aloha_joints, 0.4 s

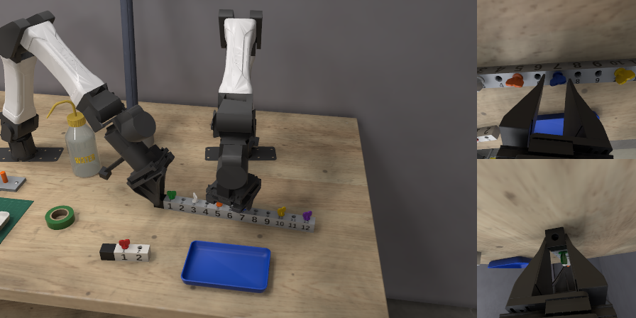R joints 58 21 109 13 80 -14, 278 94 20, 15 59 -79, -97 24 0, 25. L joints 5 10 112 58 90 -25, 327 296 43, 1 0 -100, 49 87 0, 32. Camera 1117 256 710, -82 3 -57, 3 100 1
[0.081, 0.169, 1.955, 1.010, 1.568, -0.431, 0.43, 1.020, 0.361, 1.908, 0.234, 1.388, -0.245, 0.33]

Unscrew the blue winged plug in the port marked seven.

[0.165, 0.061, 2.076, 0.997, 1.569, -1.227, 0.43, 1.020, 0.361, 1.908, 0.234, 1.388, -0.245, 0.19]
